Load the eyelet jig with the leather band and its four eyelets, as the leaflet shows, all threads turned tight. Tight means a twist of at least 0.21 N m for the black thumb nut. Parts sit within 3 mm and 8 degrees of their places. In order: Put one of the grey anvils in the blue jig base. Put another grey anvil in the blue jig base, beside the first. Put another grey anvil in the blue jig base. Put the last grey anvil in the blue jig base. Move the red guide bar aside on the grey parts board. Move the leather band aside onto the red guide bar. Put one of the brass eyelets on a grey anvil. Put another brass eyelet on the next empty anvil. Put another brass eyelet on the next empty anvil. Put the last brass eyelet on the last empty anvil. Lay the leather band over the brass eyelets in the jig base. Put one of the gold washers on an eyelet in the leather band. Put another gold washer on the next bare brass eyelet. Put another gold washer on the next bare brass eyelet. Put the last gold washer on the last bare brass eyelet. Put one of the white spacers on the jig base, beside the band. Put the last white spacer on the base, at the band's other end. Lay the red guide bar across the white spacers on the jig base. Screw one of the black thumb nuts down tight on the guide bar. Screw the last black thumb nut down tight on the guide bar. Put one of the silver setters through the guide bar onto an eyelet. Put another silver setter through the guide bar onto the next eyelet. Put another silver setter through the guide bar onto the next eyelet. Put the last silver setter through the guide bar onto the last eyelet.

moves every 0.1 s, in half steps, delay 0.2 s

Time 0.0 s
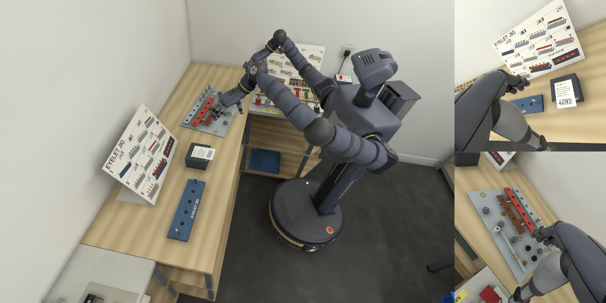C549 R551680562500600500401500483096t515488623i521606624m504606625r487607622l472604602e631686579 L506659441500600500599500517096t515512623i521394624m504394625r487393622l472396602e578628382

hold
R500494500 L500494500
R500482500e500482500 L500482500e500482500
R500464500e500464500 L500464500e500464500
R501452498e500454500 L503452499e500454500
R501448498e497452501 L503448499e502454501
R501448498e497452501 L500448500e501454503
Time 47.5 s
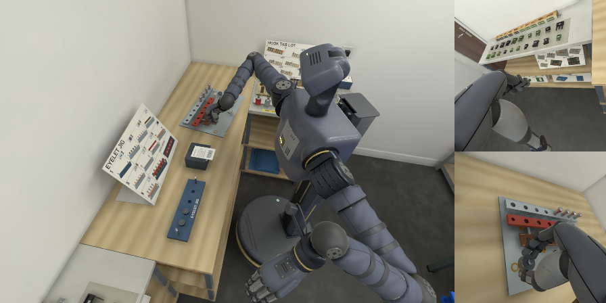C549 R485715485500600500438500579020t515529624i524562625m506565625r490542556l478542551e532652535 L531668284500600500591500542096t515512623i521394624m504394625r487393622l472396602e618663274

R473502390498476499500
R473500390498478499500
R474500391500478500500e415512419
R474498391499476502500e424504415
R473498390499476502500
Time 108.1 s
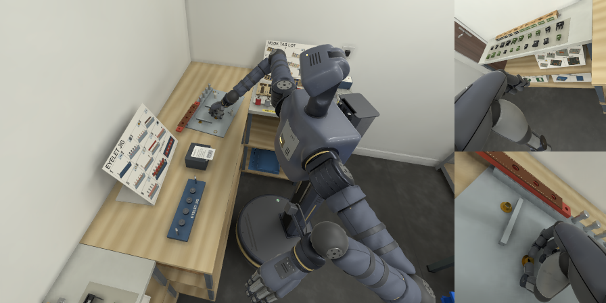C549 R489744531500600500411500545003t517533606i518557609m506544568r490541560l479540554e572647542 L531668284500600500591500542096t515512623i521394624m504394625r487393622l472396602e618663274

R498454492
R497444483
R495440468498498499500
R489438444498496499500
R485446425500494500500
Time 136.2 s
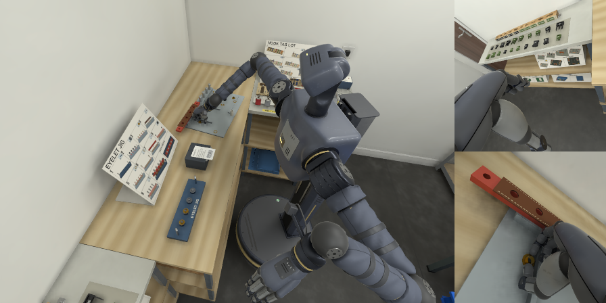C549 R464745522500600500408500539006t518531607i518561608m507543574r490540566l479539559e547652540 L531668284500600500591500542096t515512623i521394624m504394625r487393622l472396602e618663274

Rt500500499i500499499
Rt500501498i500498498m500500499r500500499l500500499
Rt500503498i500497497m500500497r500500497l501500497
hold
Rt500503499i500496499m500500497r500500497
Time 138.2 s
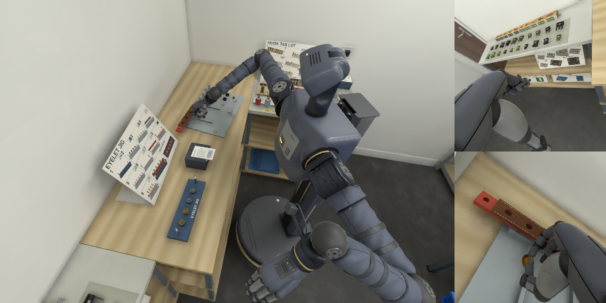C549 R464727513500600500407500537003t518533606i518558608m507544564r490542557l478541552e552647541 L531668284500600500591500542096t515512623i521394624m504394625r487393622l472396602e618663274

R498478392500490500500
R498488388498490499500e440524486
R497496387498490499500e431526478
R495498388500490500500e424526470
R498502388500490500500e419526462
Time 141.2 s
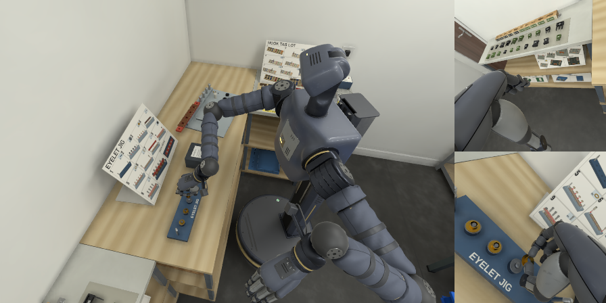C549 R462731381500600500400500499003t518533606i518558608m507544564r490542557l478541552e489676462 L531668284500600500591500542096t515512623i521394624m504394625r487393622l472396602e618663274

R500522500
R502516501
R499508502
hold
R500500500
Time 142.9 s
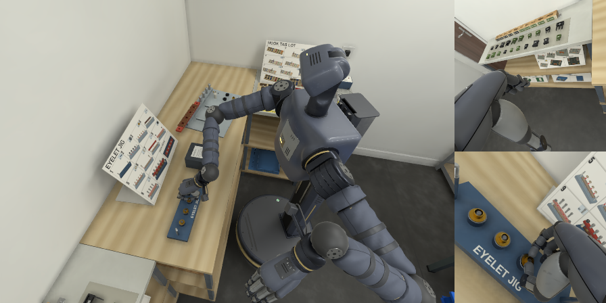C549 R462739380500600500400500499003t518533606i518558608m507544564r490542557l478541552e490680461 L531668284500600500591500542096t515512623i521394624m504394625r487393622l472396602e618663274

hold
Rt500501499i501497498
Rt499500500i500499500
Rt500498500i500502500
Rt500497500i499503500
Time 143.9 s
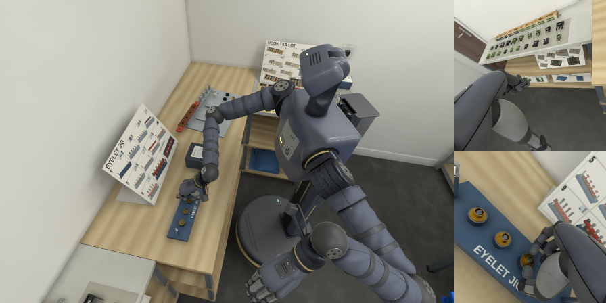C549 R462739380500600500400500499014t518526607i517566608m507544567r490542559l478541553e491680461 L531668284500600500591500542096t515512623i521394624m504394625r487393622l472396602e618663274

Rm499500504r500499503l501498503
Rr500500502l501498503
Rm500500502r500500502l500500502
Rr500500502
Rr500500502
R500498500r500500502l500500501e497492501
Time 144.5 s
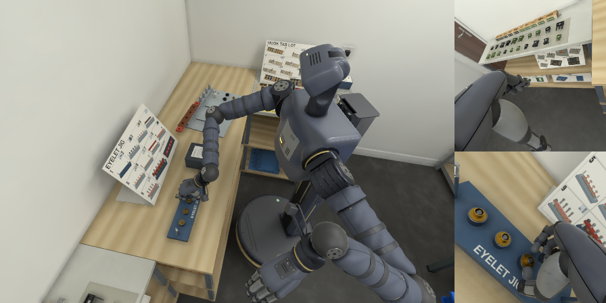C549 R462739380500600500400500499015t518526607i517568608m506543574r490540564l479539558e491680461 L531668284500600500591500542096t515512623i521394624m504394625r487393622l472396602e618663274

R500496500
R500484500
R500468500
R502452508
R504442522
R510442546500504500500e493470543
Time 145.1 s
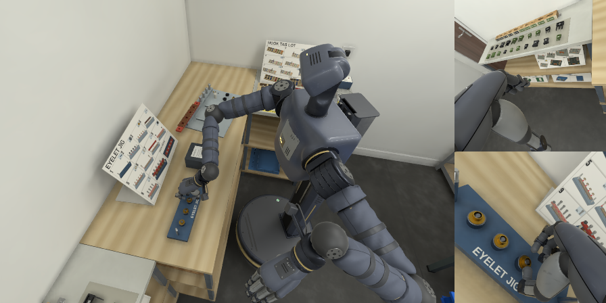C549 R462733381500600500400500499015t518526607i517568608m506543574r490540566l478539559e489677462 L531668284500600500591500542096t515512623i521394624m504394625r487393622l472396602e618663274

R516452573500508500500e499474567
R521468594501514498500e507484579
R523480605501522498500e515492582
R526490609500528500500e522496582
R527498610500532500500e527500581
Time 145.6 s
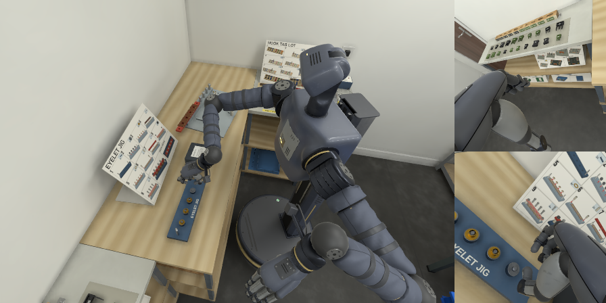C549 R466722401500600500400500510015t518526607i517568608m506543574r490540566l478539559e490671480 L531668284500600500591500542096t515512623i521394624m504394625r487393622l472396602e618663274

R527500610501534498500e531500579
R527500610501534498500e537500578
R527502610501534498500e542498577
R527502610501534498500e547492577
R530502609501534498500e551488575
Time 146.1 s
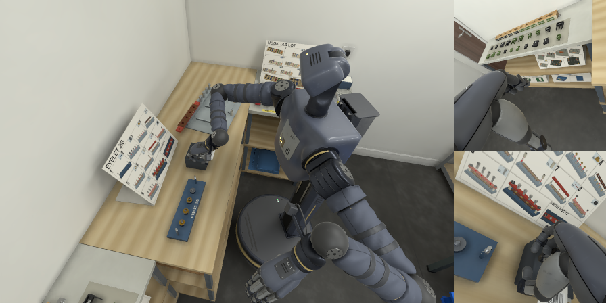C549 R472721427499600499407500536015t518526607i517568608m506543574r490540566l478539559e499671501 L531668284500600500591500542096t515512623i521394624m504394625r487393622l472396602e618663274

R530500609501534498500e558486575
R528500608501534498500e562478576
R527500610502534501500
R530502609503532499500
R531500608501532498500
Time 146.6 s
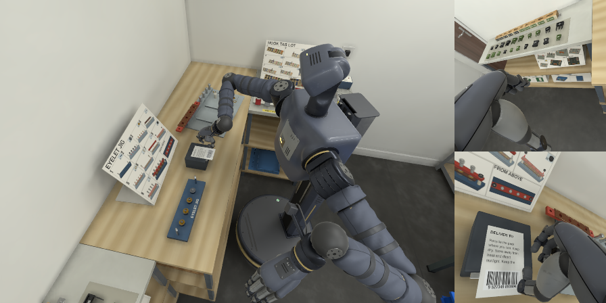C549 R480721456500600499422500563015t518526607i517568608m506543574r490540566l478539559e516666522 L531668284500600500591500542096t515512623i521394624m504394625r487393622l472396602e618663274

R529500607500534500500
R528498608500534500500
R531500608501534498500
R531500608500534500500
R531500608500532500500
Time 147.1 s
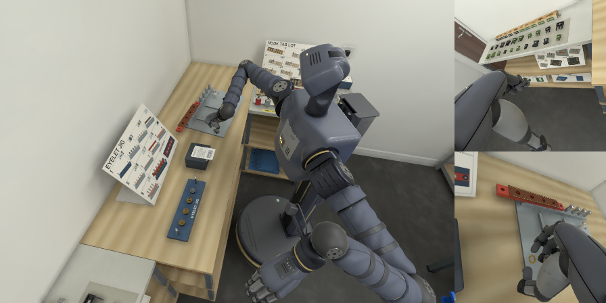C549 R488721486500600499445500584015t518526607i517568608m506543574r490540566l478539559e538655537 L531668284500600500591500542096t515512623i521394624m504394625r487393622l472396602e618663274

R531498608500532500500
R532498606503534499500
R532500606503534499500e569464508
R531500608500534500500
R533500609500534500500
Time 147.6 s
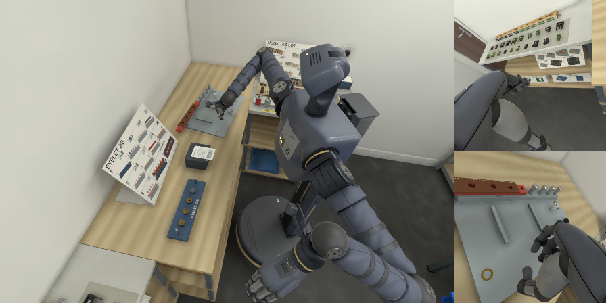C549 R497721515500600500474500596015t518526607i517568608m506543574r490540566l478539559e560643542 L531668284500600500591500542096t515512623i521394624m504394625r487393622l472396602e618663274

R536500608500532500500
R535498606500532500500
R532498606500534500500
R532500606501534498500
R535502606503532499500e521494497
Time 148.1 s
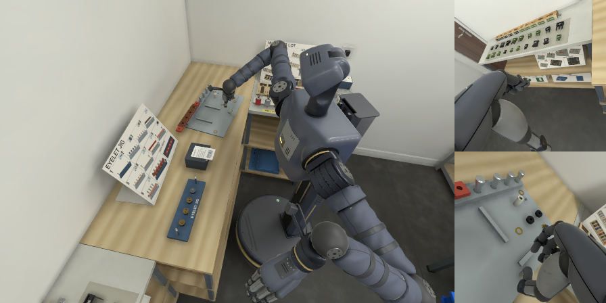C549 R506721547500600499508501600015t518526607i517568608m506543574r490540566l478539559e573635541 L531668284500600500591500542096t515512623i521394624m504394625r487393622l472396602e618663274

R537504607502532501500e518498498
R535508603500530500500e507504500
R533516597500524500500
R527524586502516501500
R524532569503510499500
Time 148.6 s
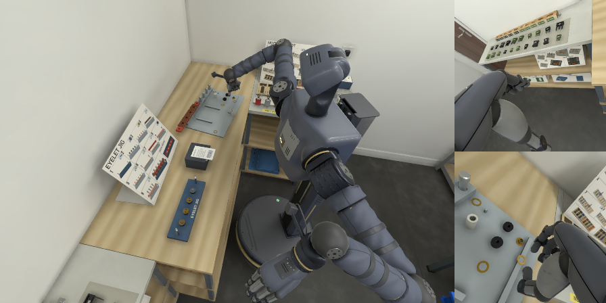C549 R515723574500600499535501594015t518526607i517568608m506543574r490540566l478539559e576635541 L531668284500600500591500542096t515512623i521394624m504394625r487393622l472396602e618663274

R516538547
R509540526500502500500
R504530512
R502514504
hold
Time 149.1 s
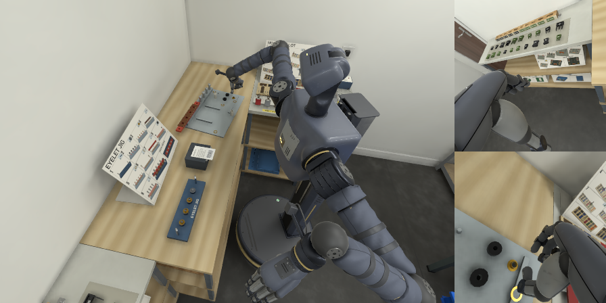C549 R519733586500600499539501592015t518526607i517568608m506543574r490540566l478539559e572637541 L531668284500600500591500542096t515512623i521394624m504394625r487393622l472396602e618663274

hold
hold
R498518499
R497536501
R497546501
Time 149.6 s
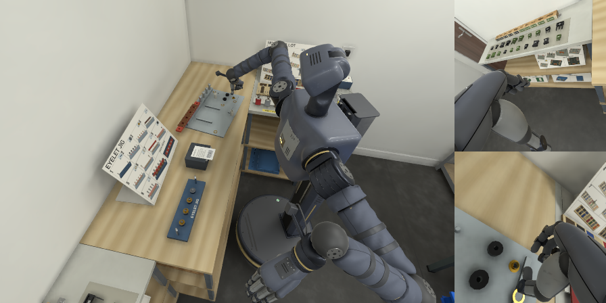C549 R519733586500600500539500592015t518526607i517568608m506543574r490540566l478539559e571638542 L531668284500600500591500542096t515512623i521394624m504394625r487393622l472396602e618663274

R498544499
R501538498
R501526498
R500512500
hold
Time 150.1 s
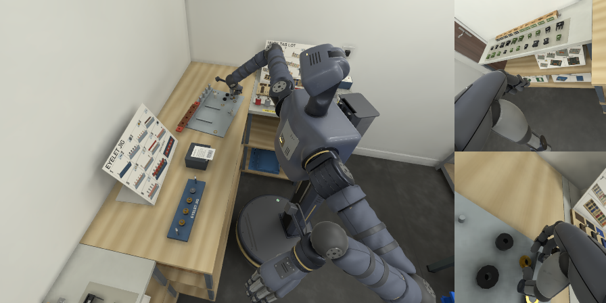C549 R519744586500600500539500592015t518526607i517568608m506543574r490540566l478539559e564641542 L531668284500600500591500542096t515512623i521394624m504394625r487393622l472396602e618663274

hold
hold
Rt500505500i501494500
R500500500
Ri501494500
Rt500502500i501494500
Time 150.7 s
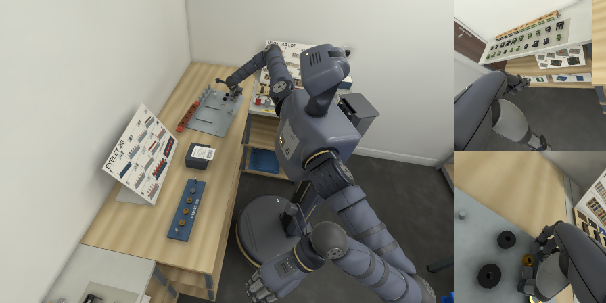C549 R519745586500600500539500592009t518529607i518564608m506543574r490540566l478539559e564641542 L531668284500600500591500542096t515512623i521394624m504394625r487393622l472396602e618663274

Ri501494500
Rt500502500i500494500
Rt500503500i500494500
Rt500500499i500498499
Rt500503498i501497497m500500498r500501498l501501499
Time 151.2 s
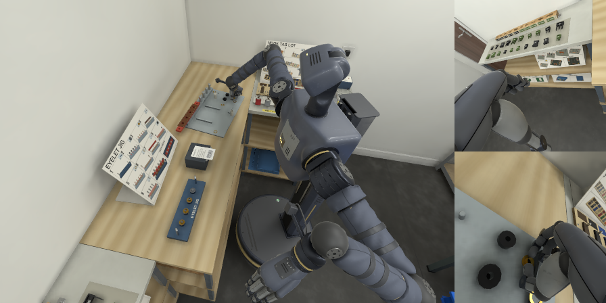C549 R519745586500600500539500592003t517532607i518557609m506543574r490540566l478539559e564641542 L531668284500600500591500542096t515512623i521394624m504394625r487393622l472396602e618663274

Ri501497496m500500497r500500497l501501497
Rt501505498i501495497m500500497
Rt500502499i500495498m500500497r500500497
Ri501496499m500500497r500500497l500500498
Rm500500497r500501498l500501498
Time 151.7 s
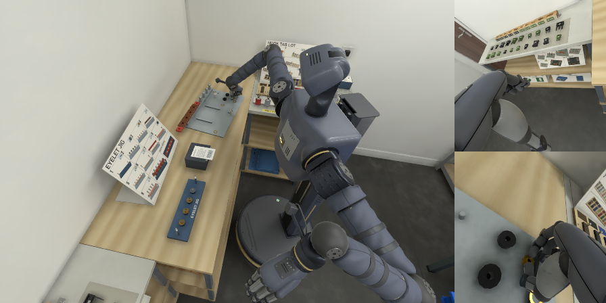C549 R519745586500600500539500592003t518533607i518557608m506543570r490540562l479540556e564641542 L531668284500600500591500542096t515512623i521394624m504394625r487393622l472396602e618663274

hold
R500500500
R500496500
R500492500
R500488500
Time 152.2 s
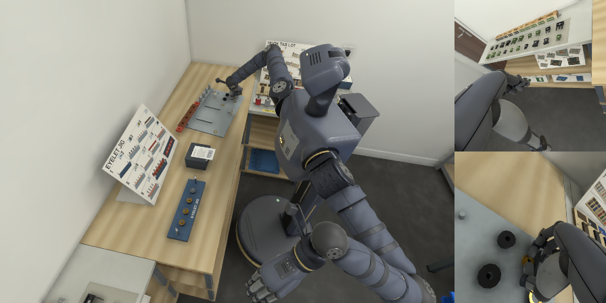C549 R519745586500600500539500592002t518533607i519557609m506543568r490541561l479541554e564641542 L531668284500600500591500542096t515512623i521394624m504394625r487393622l472396602e618663274

R500478500
R498466499
R497454493500498500500
R492444483500496500500
R488438468500492500500
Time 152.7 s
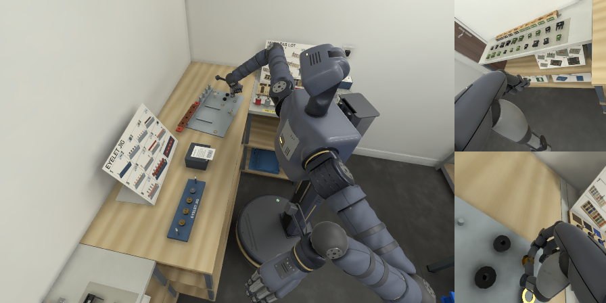C549 R519738585500600500539500592002t518533607i519557609m506543568r490541561l479541554e568638542 L531668284500600500591500542096t515512623i521394624m504394625r487393622l472396602e618663274

R478438447500486500500e535482495
R470446429500478500500e532488495
R464462413500470500500i500495497e519490496
R463476405500464500500m500501499r499501499e511494498
R464488403498462499500t500502499i500494497r499501498l500500499
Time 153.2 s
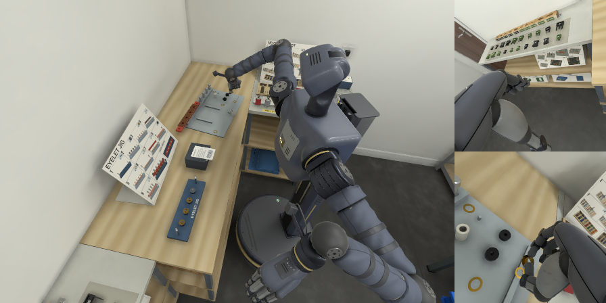C549 R512723570500600500523500597002t518533607i519557609m506543568r490541561l479541554e577634540 L531668284500600500591500542096t515512623i521394624m504394625r487393622l472396602e618663274

R462494402498464499500t500503498i501494497m500501498
R462500402500464500500t500502498r500501498l500500499
R462500402500462500500t500501499i501496498
R463502401498462499500m500500501r500500501l500500501
R464500399498464499500
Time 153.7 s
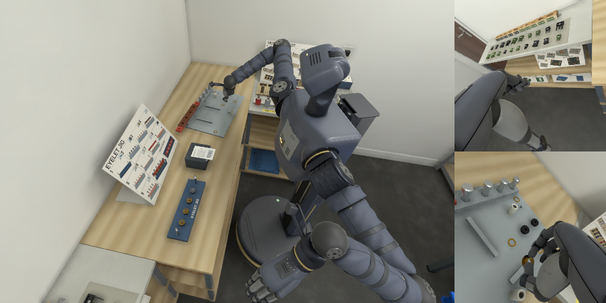C549 R502721541500600501485499599003t518533607i518557609m506545566r490542558l478541553e573635541 L531668284500600500591500542096t515512623i521394624m504394625r487393622l472396602e618663274

R466500400499464502500m500499502
R468502401499462502500
R468502401500462500500
R467500398498464499500
R467500398498464499500
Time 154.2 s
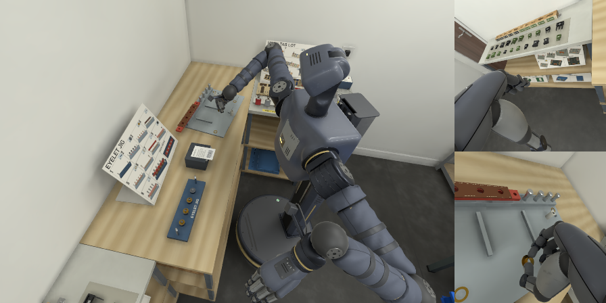C549 R494721517500600500456500590003t518533607i519557609m506543568r490542560l478541554e562641542 L531668284500600500591500542096t515512623i521394624m504394625r487393622l472396602e618663274

R469500399500462500500
R470500401499462502500
R472500399499464502500
R472500399500464500500
R472500399500462500500e425540469
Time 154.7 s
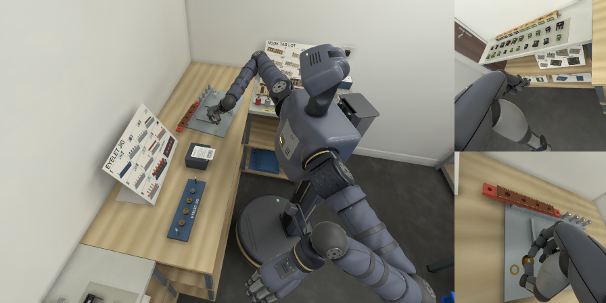C549 R485721487500600500426500567003t518533607i519557609m506543568r490542560l478541554e544652539 L531668284500600500591500542096t515512623i521394624m504394625r487393622l472396602e618663274

R472500399500462500500e424534463
R472500399498464499500
R474502398498464499500
R474500398499462502500
R475500397499462502500
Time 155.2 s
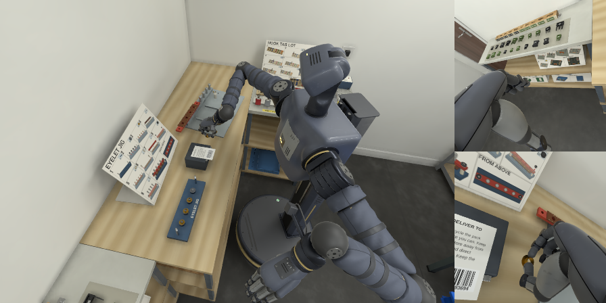C549 R478721462501600500409500541003t518533607i519557609m506543568r490542560l478541554e524663529 L531668284500600500591500542096t515512623i521394624m504394625r487393622l472396602e618663274

R477500398499464502500e435520442
R477500398498464499500
R477498398498464499500
R478500396499462502500
R480500397499462502500
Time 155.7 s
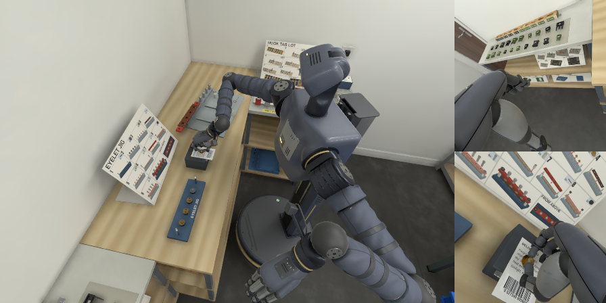C549 R471721431501600500400501504003t518533607i519557609m506543568r490542560l478541554e507669513 L531668284500600500591500542096t515512623i521394624m504394625r487393622l472396602e618663274

R480502397500464500500i501495497e454506433
R480504400500468500500t500502498m500501499l501500500e458504430
R481508403497474501500i501494497r500500499l501500499e464508428
R484512412497482501500t500503498m500501498e471512432
R489516427499490502500m500500498r500501498l500500498
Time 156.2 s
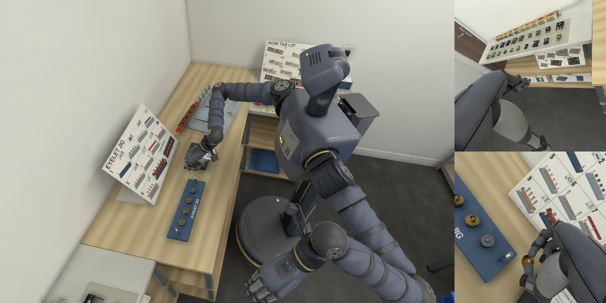C549 R466722407500600500403501477003t518533607i519557609m506544567r490542560l478541554e495672494 L531668284500600500591500542096t515512623i521394624m504394625r487393622l472396602e618663274

R491522446499494502500
R493528464t499502498
R498524482i500495497
R500512493t499501499m500500501r500499501l501500501
Rm500500502r500499502l501500502
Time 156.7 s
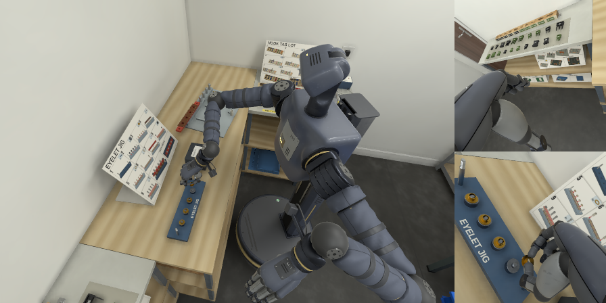C549 R464728393500600500404500471003t518533607i518557609m506544565r490543558l478541552e492676482 L531668284500600500591500542096t515512623i521394624m504394625r487393622l472396602e618663274

hold
Rm500500502
R500506500
R502518501
R502526501
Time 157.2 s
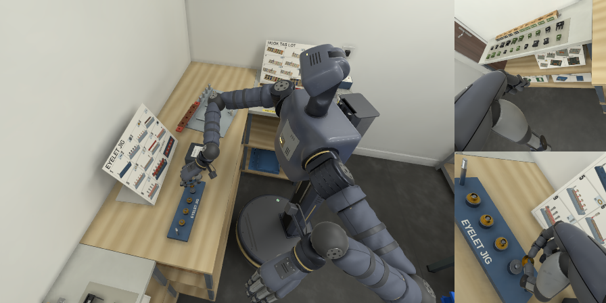C549 R464729393500600500404500471003t517532607i518557609m506544567r490542560l479541554e492676482 L531668284500600500591500542096t515512623i521394624m504394625r487393622l472396602e618663274

R501528503
R500526500
R500520500
R500512500
hold
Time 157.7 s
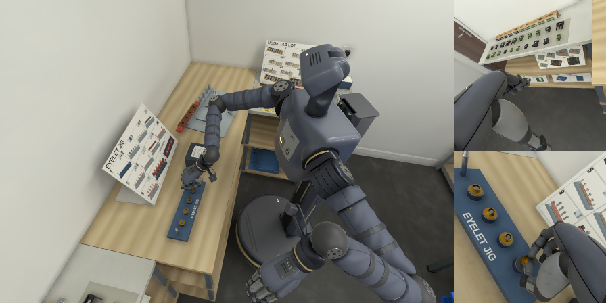C549 R464736393500600500404500471003t517532607i518557609m506544568r490542560l479541554e494680482 L531668284500600500591500542096t515512623i521394624m504394625r487393622l472396602e618663274

hold
R500500500
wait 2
R500502500
R500504500
R500506500e498496499
R500506500
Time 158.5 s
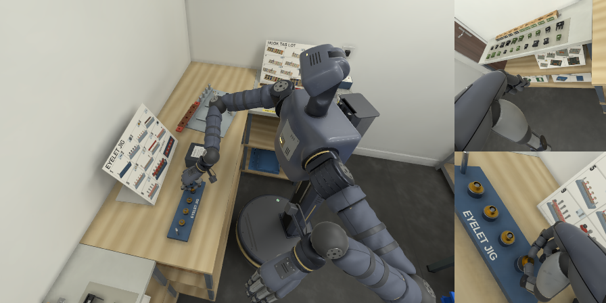C549 R464737393500600500404500471003t517532607i518557609m506544568r490542560l479541554e494680482 L531668284500600500591500542096t515512623i521394624m504394625r487393622l472396602e618663274

R500506500
R500508500
R500508500
hold
hold
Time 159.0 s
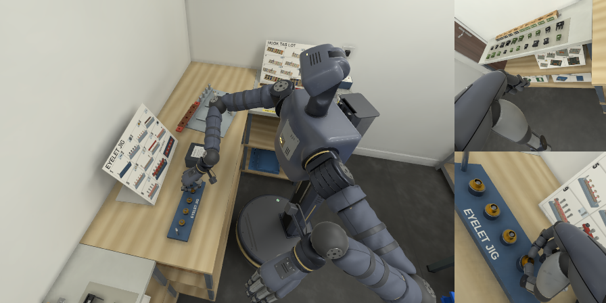C549 R464739393500600500404500471003t517532607i518557609m506544568r490542560l479541554e494680481 L531668284500600500591500542096t515512623i521394624m504394625r487393622l472396602e618663274

hold
Ri501498499
Rt500500499i500499500
Rt500498500i500502500
Rt500496501i499503500
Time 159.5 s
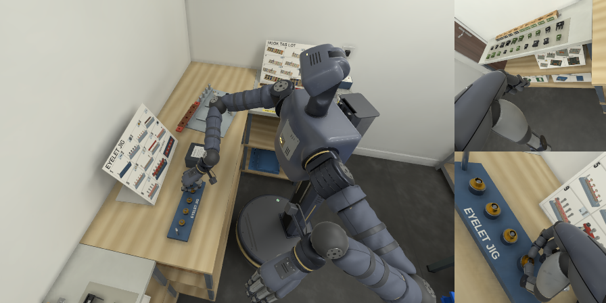C549 R464739393500600500404500471003t517532607i518557609m506544568r490542560l479541554e494680481 L531668284500600500591500542096t515512623i521394624m504394625r487393622l472396602e618663274

Rt500495500i499504499
Rt500494500i499509500m500500502r500500502l500499501
Rt500498499i499507499m500499503l500500502
Rm500499504r500500503l500500503
Rm500500504
